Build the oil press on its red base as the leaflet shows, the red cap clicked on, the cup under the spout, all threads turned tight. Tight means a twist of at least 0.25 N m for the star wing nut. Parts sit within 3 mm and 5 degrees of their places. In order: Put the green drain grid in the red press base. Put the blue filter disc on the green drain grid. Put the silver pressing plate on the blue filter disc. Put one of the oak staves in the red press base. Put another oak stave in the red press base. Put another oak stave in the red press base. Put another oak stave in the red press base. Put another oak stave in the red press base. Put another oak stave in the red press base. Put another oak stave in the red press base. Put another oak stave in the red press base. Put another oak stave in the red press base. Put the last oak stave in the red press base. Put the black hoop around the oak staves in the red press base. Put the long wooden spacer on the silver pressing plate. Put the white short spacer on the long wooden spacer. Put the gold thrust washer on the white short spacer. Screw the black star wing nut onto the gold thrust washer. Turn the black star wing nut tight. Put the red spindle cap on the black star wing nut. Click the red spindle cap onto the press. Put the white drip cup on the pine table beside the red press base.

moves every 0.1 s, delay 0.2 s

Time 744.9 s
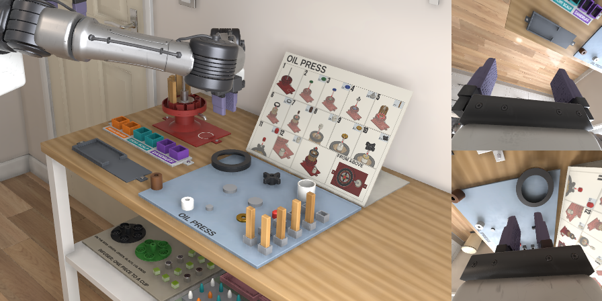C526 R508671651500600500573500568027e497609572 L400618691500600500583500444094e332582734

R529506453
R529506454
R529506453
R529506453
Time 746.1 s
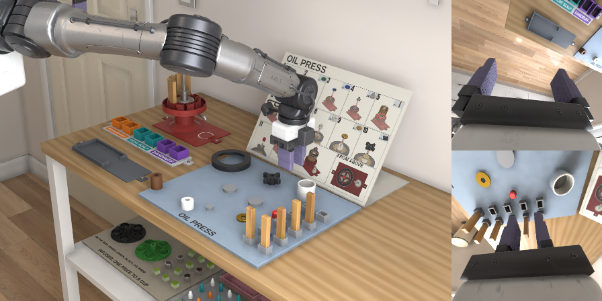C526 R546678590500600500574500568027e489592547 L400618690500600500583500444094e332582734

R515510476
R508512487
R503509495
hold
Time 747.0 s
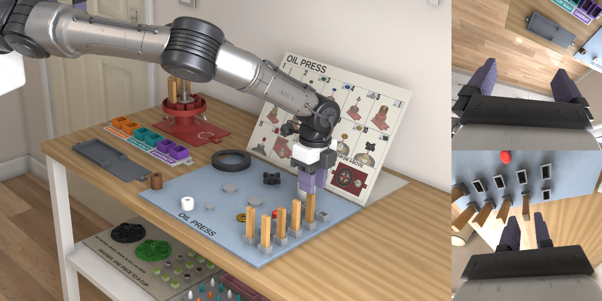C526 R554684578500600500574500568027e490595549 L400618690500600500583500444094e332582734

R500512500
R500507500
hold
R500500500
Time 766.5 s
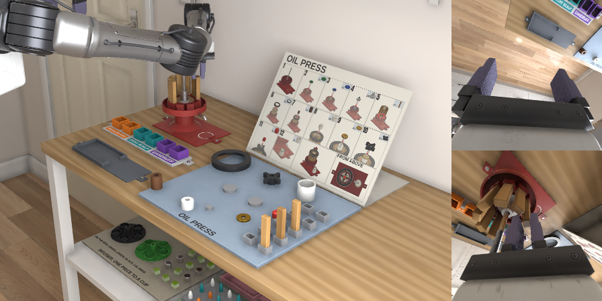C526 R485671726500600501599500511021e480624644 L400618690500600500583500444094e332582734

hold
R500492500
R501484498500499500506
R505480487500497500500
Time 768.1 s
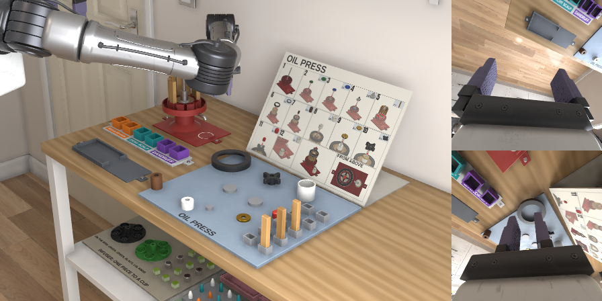C526 R505668676500600501595499532027e498618591 L400618691500600500583500444094e332582734

R519506451500495500500
R519506451500495500500
R519505451499495500500
R518505451499495500500
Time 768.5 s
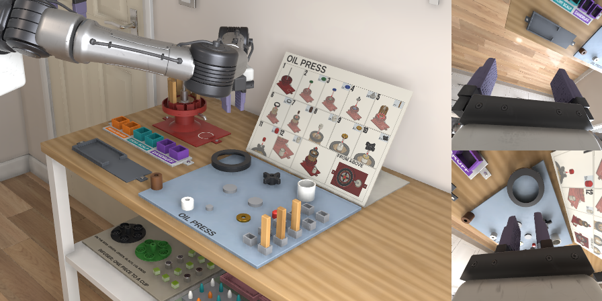C526 R513670654500600501592500540027e497611572 L400618691500600500583500444094e332582734

R518506451500495500500
R519506451500494500500
R519505451500494500500
R519505452500495500500
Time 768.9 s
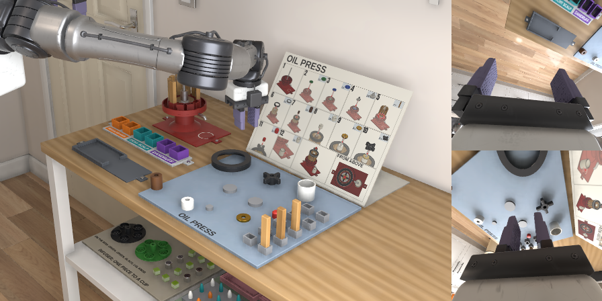C526 R521673633500600501588500547027e494601557 L400618690500600500583500444094e332582734

R519506451500495500500
R519506451500495500500
R518505451500495500500
R518505451499495500500
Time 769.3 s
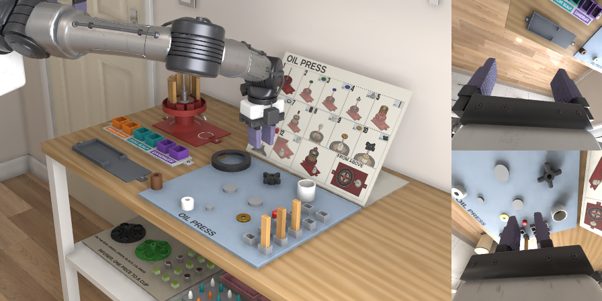C526 R529675611500600501584500554027e490592548 L400618691500600500583500444094e332582734

R519506451499494499500e492490488
R519506451500494499500e493494489
R518506452500495500500
R517506456500496500500
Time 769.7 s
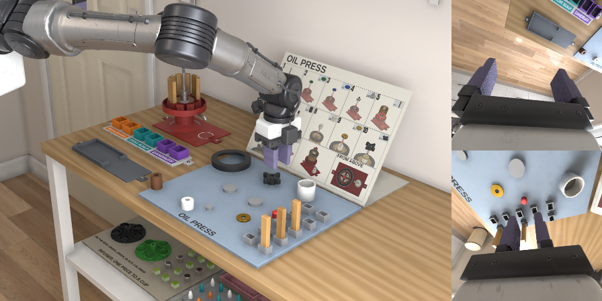C526 R537678590500600500579500561027e486587543 L400618691500600500583500444094e332582734

R514507463500496500500
R509510475500496500500
R505511487499497500500
R502508496
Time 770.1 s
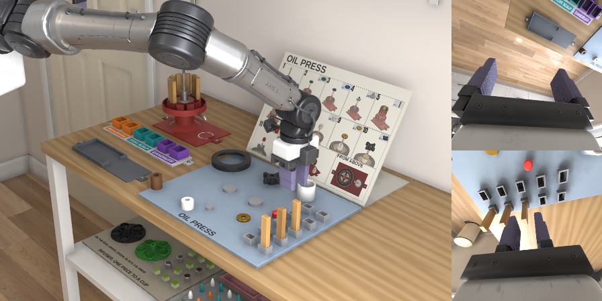C526 R544681572500600501575500566027e485587542 L400618690500600500583500444094e332582734

hold
hold
hold
R500506500
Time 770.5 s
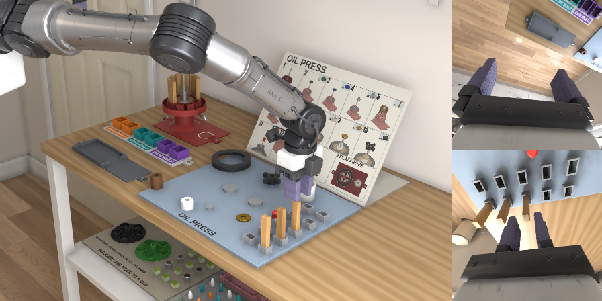C526 R545683570500600500574500568027e486588543 L400618690500600500583500444094e332582734

R499512500
R499514500
R500512500500501500500
R500508500
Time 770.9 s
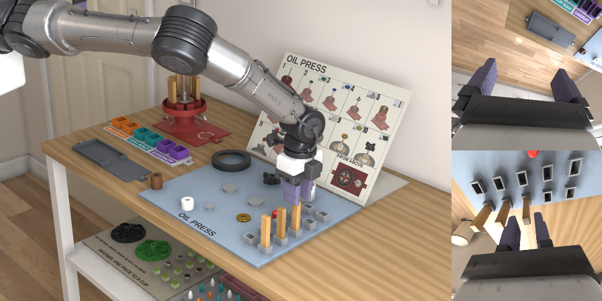C526 R545687570500600500574500568027e487590544 L400618691500600500583500444094e332582734

hold
hold
R500499500500500500473
hold
R500500500
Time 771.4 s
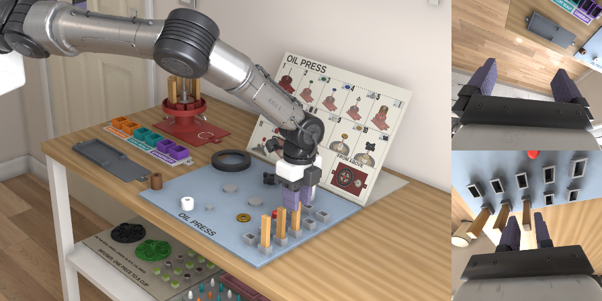C526 R545689570500600500574500567027e487591545 L400618690500600500583500444094e332582734

hold
hold
hold
hold
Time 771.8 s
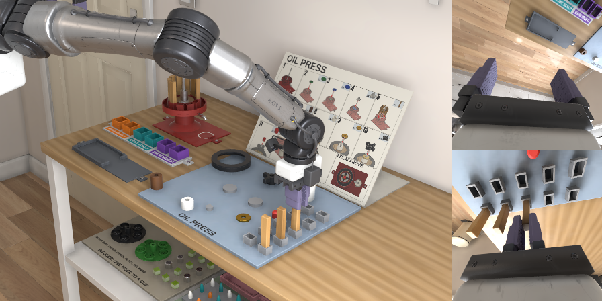C526 R545689570500600500574500567011e487591545 L400618690500600500583500444094e332582734

hold
R500492500
R500482501
R498471507500504500500
R493466518500508500500
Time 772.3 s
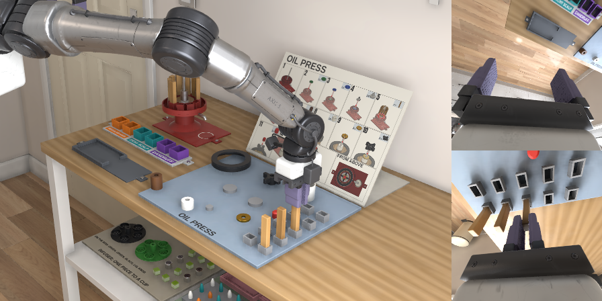C526 R545686570500600500574500567011e486589543 L400618691500600500583500444094e332582734

R487471532500510500500
R483480543501511500500
R480486549501511500500
R480487550500511500500
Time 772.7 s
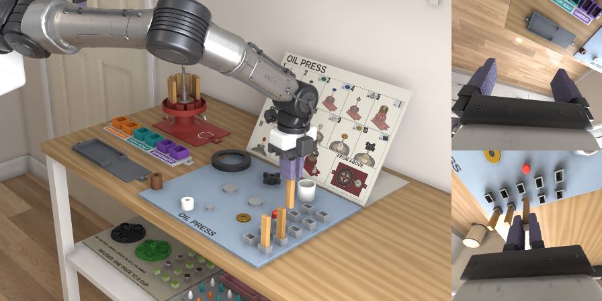C526 R540673583500600500583500556011e484583541 L400618690500600500583500444094e332582734

R480486550500511501500
R480486550500511501500
R480486550500511500500
R480486550500511500500
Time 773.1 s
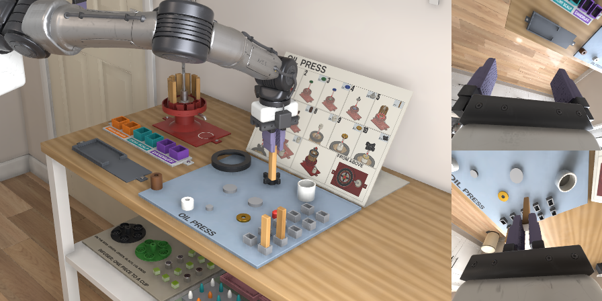C526 R531667604500600500591500541011e487586545 L400618690500600500583500444094e332582734

R480486550501512500500
R480486549501512500500
R480486549500511500500
R480487550500511501500
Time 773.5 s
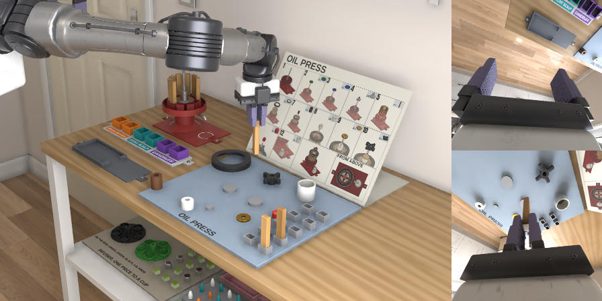C526 R522661626500600500597499525011e492595552 L400618690500600500583500444094e332582734

R481486550500511501500
R481486549500511500500
R480486549500511500500e509520543
R480487550500511500500
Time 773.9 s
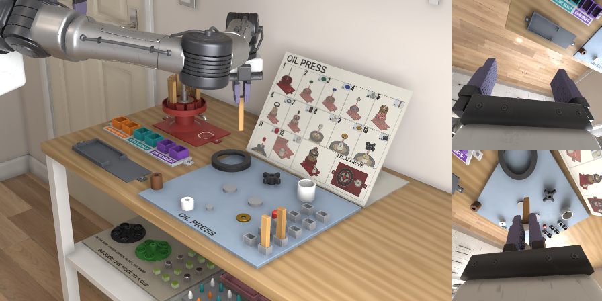C526 R513655648500600500600500508011e497607568 L400618690500600500583500444094e332582734

R480486550500511500500
R480486550500511500500
R480487549501511500500
R480488549501511500500
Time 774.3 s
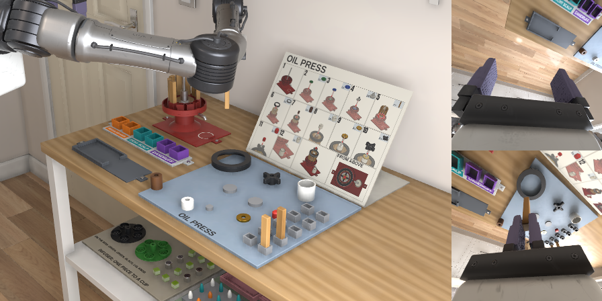C526 R505649669500600500600500492011e499614589 L400618690500600500583500444094e332582734

R480490550500511500500
R480492551500511500500
R479494551500510500500e490494550
R479496551500511500500e488489549
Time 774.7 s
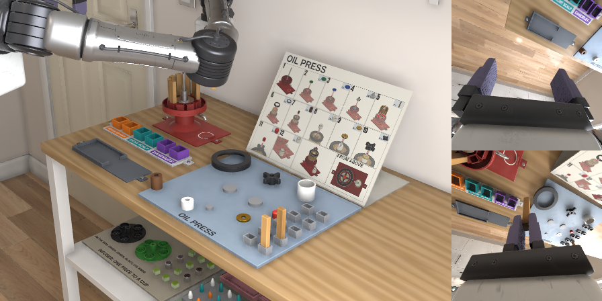C526 R496644691500600500597500475011e496618612 L400618691500600500583501444094e332582734

R480498551501511499500
R480504549501511500500
R484520538500511500500
R490536525500510500500
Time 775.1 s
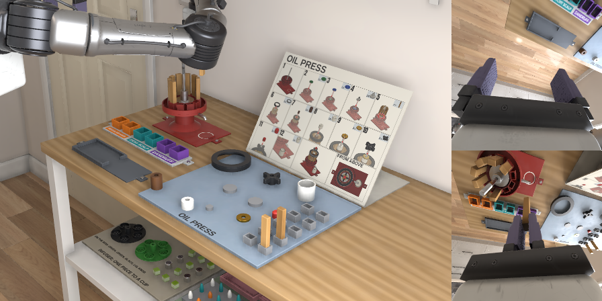C526 R487644713500600500591500459011e489615633 L400618691500600500583501444094e332582734

R496545511
R499544502501502500500
R501534499
R500522499
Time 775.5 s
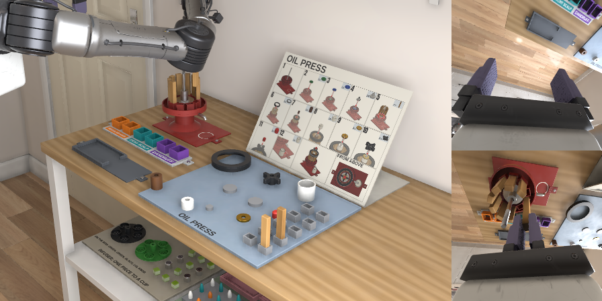C526 R484661720500600500587500451011e484623639 L400618690500600500583500444094e332582734

R500511500
hold
hold
hold
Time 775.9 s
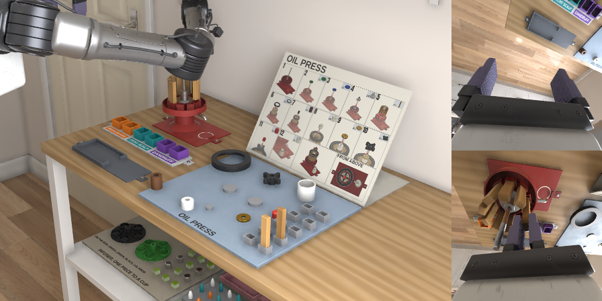C526 R484667720500600501587500451011e483625638 L400618690500600500583500444094e332582734

R500500499
R499502499
R499503499
R500505499
R500505500
R500506500
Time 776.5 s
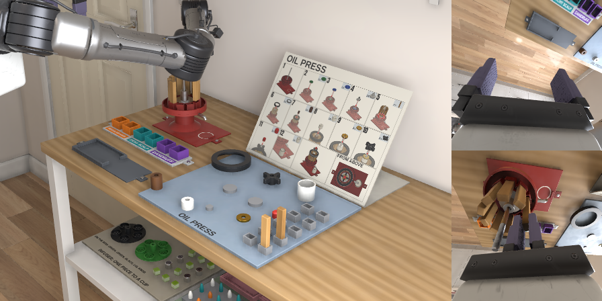C526 R484668720500600501587501451011e483626638 L400618690500600500583500444094e332582734

R500506500
R500506500
R500504500
hold
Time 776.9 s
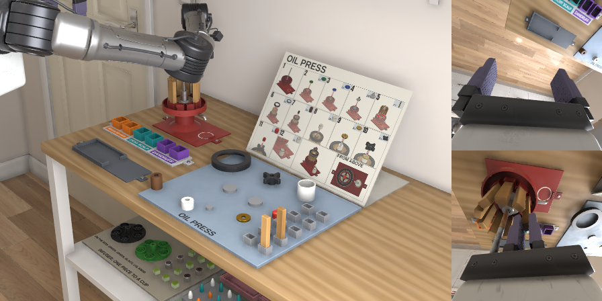C526 R484670720500600501587500451011e483627638 L400618691500600500583500444094e332582734

hold
hold
R500500500500500500510
hold
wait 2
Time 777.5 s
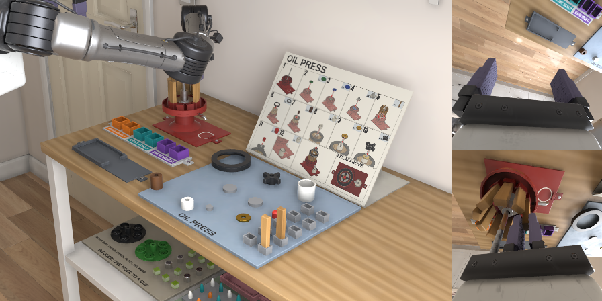C526 R484671720500600501587500451011e483627638 L400618690500600500583500444094e332582734

hold
hold
hold
hold
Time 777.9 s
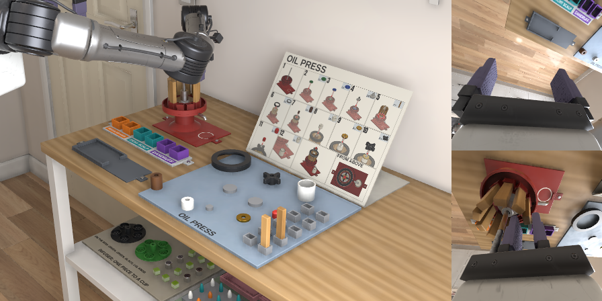C526 R484671720500600501587500451021e483627638 L400618690500600500583500444094e332582734

hold
R500492500
R501484498500502500506
R504480490500507500500
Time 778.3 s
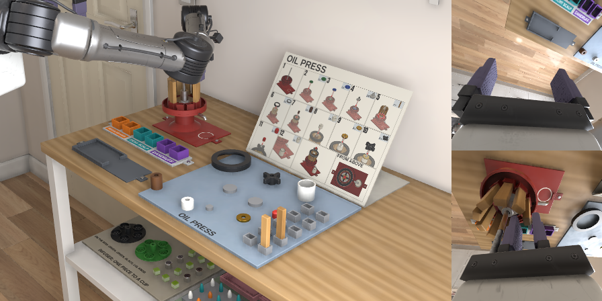C526 R484670719500600501587500451021e483627638 L400618690500600500583500444094e332582734

R507482479500512500500e514491480
R512492464500515500500e518497466
R516501453499517500500e518504455
R516506449499517501500e517503450
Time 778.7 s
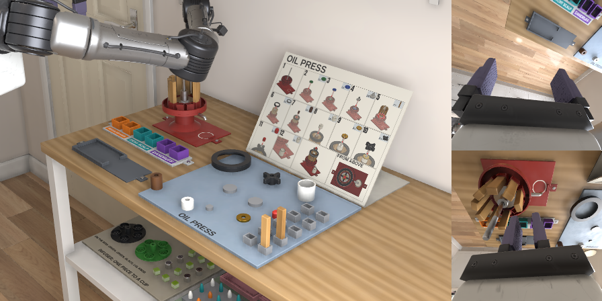C526 R487663711500600501578500438027e488624629 L400617691500600500583500444094e332582734

R516506450500516501500
R517506450500516500500
R517506449500516500500
R516506449500517500500
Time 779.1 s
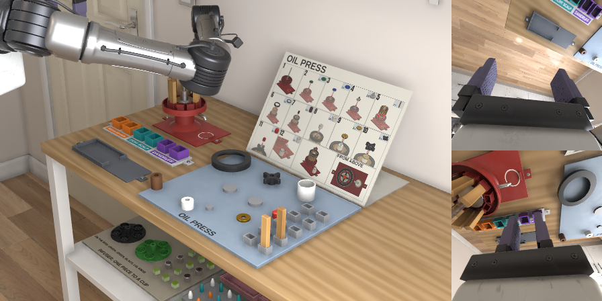C526 R494665689500600501560500420027e495625607 L400618691500600500583500444094e332582734

R517506450499517500500
R517506450499516501500
R516506450500516501500
R516506449500516500500
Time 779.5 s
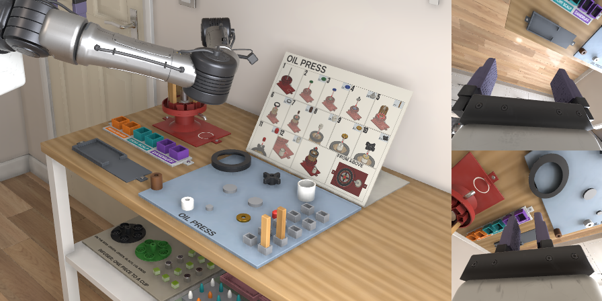C526 R501668667500600500538500408027e497620585 L400618691500600500583500444094e332582734

R517506449500516500500
R517505450500516500500
R517505450500516500500
R517506450500516500500
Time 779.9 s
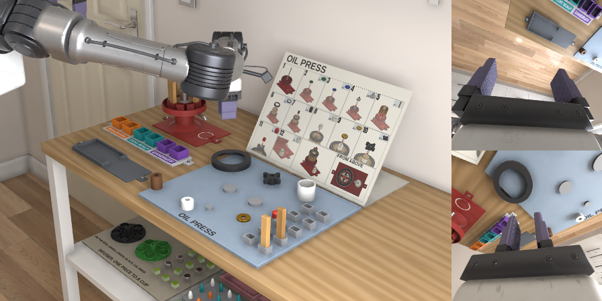C526 R509671645500600501515501401027e496609565 L400618690500600500583500444094e332582734

R516506450499517501500
R516506450499517501500
R517506449500516500500
R517505449500516500500e487471479
